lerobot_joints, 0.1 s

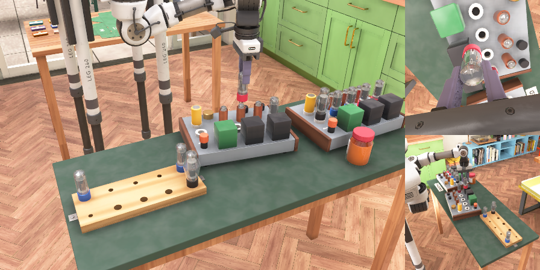R joints -77 104 75 108 72 99 77, 663 162 251, 0 0 -100, -94 35 0, 28. Torso joints 632. Base. Camera 1504 -473 729, -73 42 -54, 51 86 -1
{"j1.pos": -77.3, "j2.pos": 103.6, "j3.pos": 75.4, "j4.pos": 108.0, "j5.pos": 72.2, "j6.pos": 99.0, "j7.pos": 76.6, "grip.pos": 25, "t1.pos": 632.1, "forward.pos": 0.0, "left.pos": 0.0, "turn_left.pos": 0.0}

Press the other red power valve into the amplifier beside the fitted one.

{"j1.pos": -82.0, "j2.pos": 102.7, "j3.pos": 78.4, "j4.pos": 107.5, "j5.pos": 74.3, "j6.pos": 96.9, "j7.pos": 82.6, "grip.pos": 0, "t1.pos": 631.8, "forward.pos": -0.1, "left.pos": 0.0, "turn_left.pos": 0.0}
